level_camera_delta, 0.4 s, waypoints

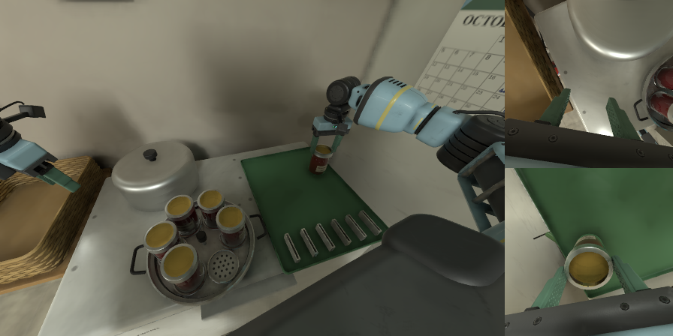R 262 386 523, 0 100 0, -99 0 -12, 71. L -440 297 274, 4 99 17, 95 1 -31, 58. Base. Camera 500, 0 68 74, 100 0 0

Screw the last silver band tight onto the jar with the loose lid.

R500510500500557500490 L500500500 B500500500
